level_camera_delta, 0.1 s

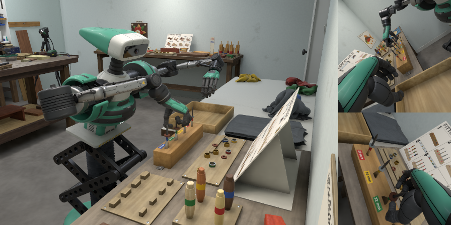R 31 417 1049, -1 100 0, 98 1 22, 20, tips 17 22 107, 17 71 108, 6 43 74, -10 40 66, -21 39 60. L 182 375 1399, -13 94 -32, 35 34 87, 34, tips 15 -22 125, 21 -71 125, 4 -71 126, -12 -72 122, -27 -74 109. Base. Camera 524, 0 32 95, 100 0 0

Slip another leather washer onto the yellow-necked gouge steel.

R502471499500500500499t500499500i500500500m500500500r500500500l500500499 L500500500500500500499t500500500i500500500m500500500l500500500
